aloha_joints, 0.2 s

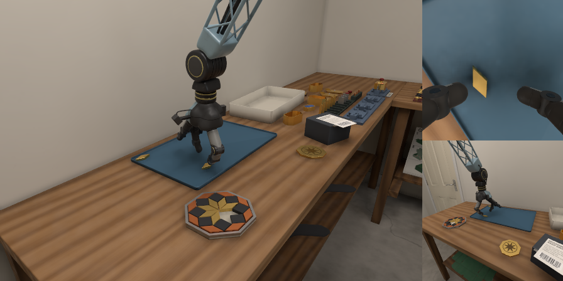R joints -13 55 -22 95 29 31 20, 778 -48 40, 6 -5 -100, 71 -70 8, 58, tips 0 -42 165, 30 123 158, 0 40 168, -30 123 158. Torso joints 578. Camera 515 715 445, 28 -87 -41, -96 -30 -2
[-0.221, 0.963, -0.378, 1.667, 0.507, 0.543, 0.343, 0.38, 0.000, -0.042, 0.165, 0.030, 0.123, 0.158, 0.000, 0.040, 0.168, -0.030, 0.123, 0.158, 0.578]

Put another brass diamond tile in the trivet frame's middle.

[-0.222, 0.960, -0.370, 1.672, 0.507, 0.573, 0.346, 0.38, 0.000, -0.041, 0.166, 0.030, 0.125, 0.157, 0.000, 0.040, 0.168, -0.030, 0.125, 0.157, 0.578]
